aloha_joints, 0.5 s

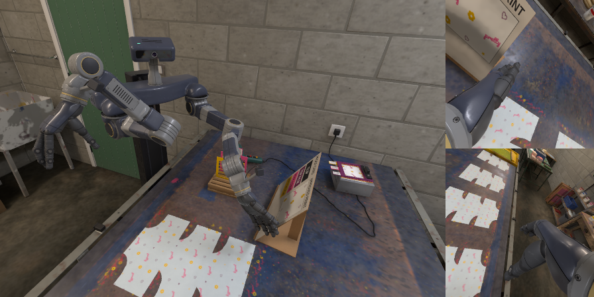R joints -8 107 37 86 -97 -109 -1, 389 -442 458, 14 6 -99, 12 -99 -5, 96, tips 15 -12 123, 21 106 124, 4 106 125, -13 107 122, -28 104 102. L joints -7 85 -82 35 53 -55 147, 764 -78 187, 57 -67 -48, -37 -73 58, 30, tips 55 -104 74, 27 -143 97, 5 -153 102, -18 -145 97, -40 -124 83. Torso joints 566. Base. Camera 1017 -503 790, -61 61 -51, 69 73 5
[-0.129, 1.487, -1.431, 0.605, 0.932, -0.968, 2.558, 0.31, 0.055, -0.104, 0.074, 0.027, -0.143, 0.097, 0.005, -0.153, 0.102, -0.018, -0.145, 0.097, -0.040, -0.124, 0.083, -0.148, 1.859, 0.640, 1.500, -1.690, -1.897, -0.025, 1.00, 0.015, -0.012, 0.123, 0.021, 0.106, 0.124, 0.004, 0.106, 0.125, -0.013, 0.107, 0.122, -0.028, 0.104, 0.102, 0.566, 0.000, 0.000, 0.000]

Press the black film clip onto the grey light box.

[-0.168, 1.465, -1.417, 0.492, 0.937, -0.905, 2.497, 0.31, 0.055, -0.104, 0.074, 0.027, -0.144, 0.096, 0.005, -0.153, 0.102, -0.018, -0.145, 0.097, -0.040, -0.125, 0.084, -0.148, 1.860, 0.641, 1.499, -1.690, -1.897, -0.025, 1.00, 0.015, -0.012, 0.123, 0.021, 0.106, 0.124, 0.004, 0.106, 0.125, -0.013, 0.107, 0.122, -0.028, 0.104, 0.102, 0.566, 0.000, 0.000, 0.000]
